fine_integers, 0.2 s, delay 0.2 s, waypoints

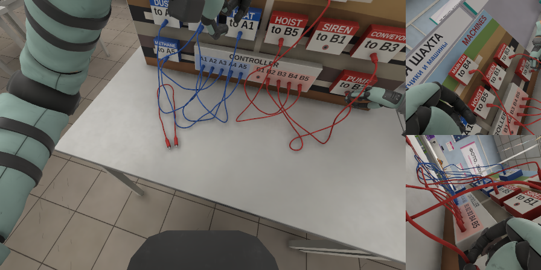R 562 -465 79, 49 33 -81, 35 77 53, 0, tips 14 32 91, 18 44 92, 6 38 52. L 469 -46 354, 24 -21 -95, -60 74 -32, 6, tips 15 -25 90, 15 -53 92, 6 -36 62. Base. Head 0 46. Camera 179 -2 501, 52 0 -85, 0 -100 0
56235,-46522,7950,6767,25575,6484,0,1395,3172,9067,1752,4437,9222,574,3815,5229,46864,-4609,35428,-10043,27824,-4259,642,1455,-2549,9023,1494,-5303,9174,567,-3601,6214,0,0,0,-5,8097

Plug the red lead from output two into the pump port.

57822,-46690,8233,6782,25631,6430,82,1612,4048,8659,1756,3646,8724,575,3819,5223,46850,-4612,35438,-10006,27802,-4283,689,1520,-2504,9054,1495,-5293,9177,567,-3604,6227,-2,0,-1,151,8071
